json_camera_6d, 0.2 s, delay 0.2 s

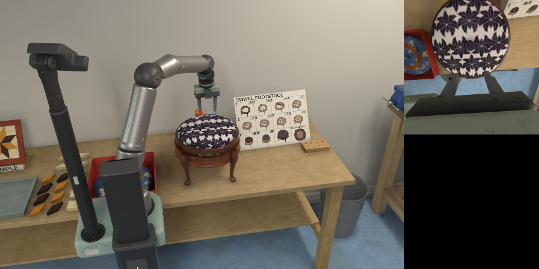R 25 -118 1740, 5 85 53, 99 -12 10, 58. Base. Camera 1224, -5 -84 -53
{"arm": {"position": [0.025, -0.118, 1.740], "rotation": [-0.149, -0.521, 0.840, 0.988, -0.117, 0.102], "gripper": 0.058}, "base": [0.000, 0.000, 0.000]}

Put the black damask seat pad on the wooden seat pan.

{"done": true}
